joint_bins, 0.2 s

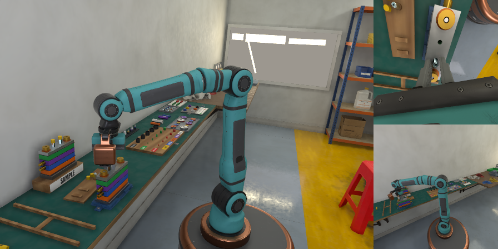R joints -25 0 102 0 78 -68, 600 246 939, 0 0 -100, -100 -4 0, 18. Base. Camera 435 1218 1442, -11 -94 -32, -99 9 6

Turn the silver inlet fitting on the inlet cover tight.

128 128 128 128 128 46 41 128 128 128
